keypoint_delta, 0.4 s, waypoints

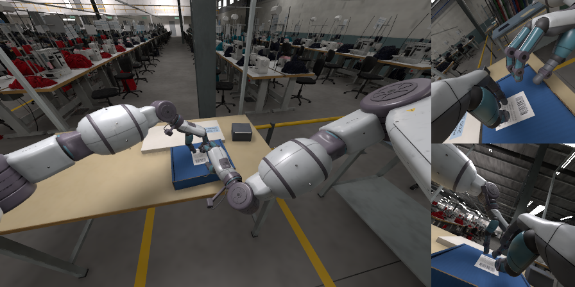R -37 445 448, -40 60 70, -13 -79 60, 39, tips 21 29 153, 30 88 155, 6 88 154. L -90 478 539, 1 100 1, -93 1 -37, 14, tips 21 -41 153, 30 -75 154, 6 -75 155. Base. Camera 581, 0 63 77, 100 0 0

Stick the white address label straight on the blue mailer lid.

R530469490508531474485479513t500481500i500518500m500518500 L502491493495499498504500501t500500500i500500500m500501500 B500500500
